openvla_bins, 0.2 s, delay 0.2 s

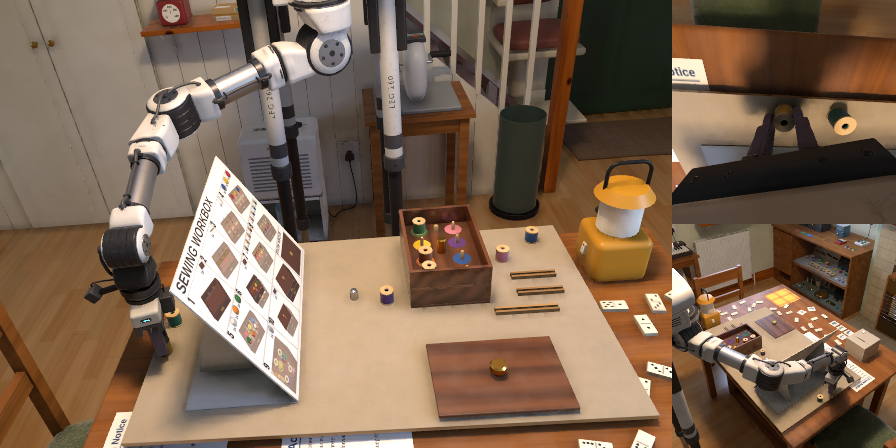R -328 223 1051, 9 83 56, -28 -52 81, 26. Base. Camera 789, -9 -82 -56

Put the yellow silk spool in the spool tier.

127 118 122 128 128 128 50 128 128 128
